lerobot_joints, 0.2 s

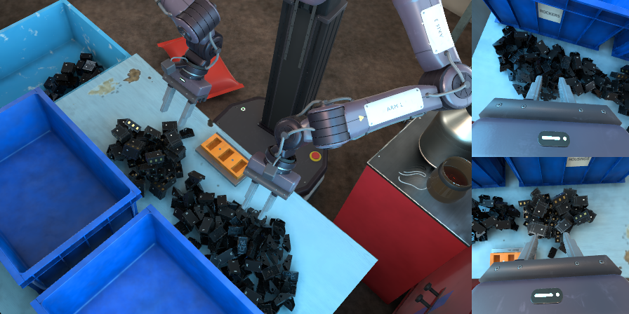R joints 78 21 -103 106 -77 -47 -1, 467 -48 133, 51 -5 -86, -7 -100 2, 52. L joints 21 53 -34 106 -50 -48 -80, 542 264 124, 55 2 -84, 7 -100 3, 33. Torso joints 770. Base. Camera 950 458 1043, -45 -29 -85, -61 79 6
{"right_j1.pos": 77.7, "right_j2.pos": 21.0, "right_j3.pos": -102.9, "right_j4.pos": 106.2, "right_j5.pos": -76.8, "right_j6.pos": -47.2, "right_j7.pos": -1.3, "right_grip.pos": 47, "left_j1.pos": 20.5, "left_j2.pos": 52.8, "left_j3.pos": -34.2, "left_j4.pos": 105.8, "left_j5.pos": -49.8, "left_j6.pos": -48.4, "left_j7.pos": -80.4, "left_grip.pos": 30, "t1.pos": 770.1, "forward.pos": 0.0, "left.pos": 0.0, "turn_left.pos": 0.0}

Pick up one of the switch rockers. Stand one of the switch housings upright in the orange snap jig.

{"right_j1.pos": 86.4, "right_j2.pos": 2.6, "right_j3.pos": -112.4, "right_j4.pos": 97.1, "right_j5.pos": -84.0, "right_j6.pos": -35.9, "right_j7.pos": 25.8, "right_grip.pos": 47, "left_j1.pos": 20.6, "left_j2.pos": 48.3, "left_j3.pos": -35.6, "left_j4.pos": 102.0, "left_j5.pos": -40.8, "left_j6.pos": -55.8, "left_j7.pos": -78.7, "left_grip.pos": 30, "t1.pos": 769.1, "forward.pos": 0.0, "left.pos": 0.1, "turn_left.pos": 0.0}
